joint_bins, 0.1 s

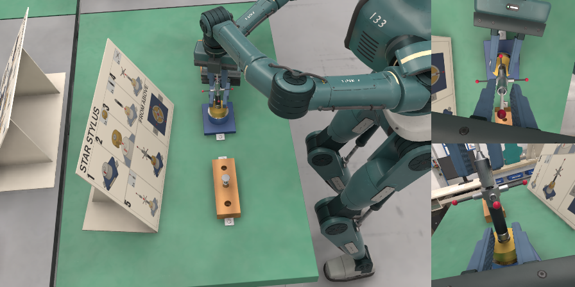R joints 40 35 -61 85 -43 37 -91, 491 2 70, 17 97 -15, 99 -17 0, 26. L joints 100 12 -101 79 -78 84 142, 490 7 162, 0 0 -100, -97 25 0, 22. Torso joints 421. Base. Camera 536 1061 1310, -2 -59 -80, -100 6 -2

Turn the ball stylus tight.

128 128 128 128 128 128 128 61 128 128 128 128 128 128 129 51 128 128 128 128
